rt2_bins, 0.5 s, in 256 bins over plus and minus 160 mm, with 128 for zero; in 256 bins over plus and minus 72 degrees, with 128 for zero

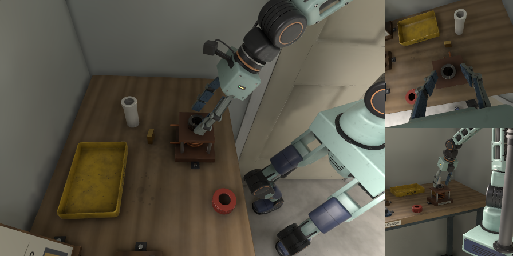R 497 -153 121, 43 -15 -89, -32 -95 0, 72. Camera 702 217 561, -29 -58 -76, -92 38 6

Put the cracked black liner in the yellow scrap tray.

0 129 128 127 128 128 128 187
